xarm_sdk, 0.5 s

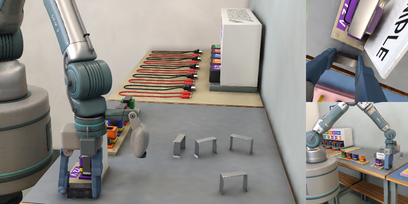R 244 -534 17, 0 -1 -100, 97 -26 0, 54. Camera 152 -1392 481, 25 92 -29, 97 -26 0
arm.set_servo_cartesian([244.4, -534.2, 16.9, 179.9, 0.5, 75.0])
arm.set_gripper_position(513)

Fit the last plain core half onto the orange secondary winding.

arm.set_servo_cartesian([243.8, -533.4, 88.8, 179.9, 0.5, 77.0])
arm.set_gripper_position(288)
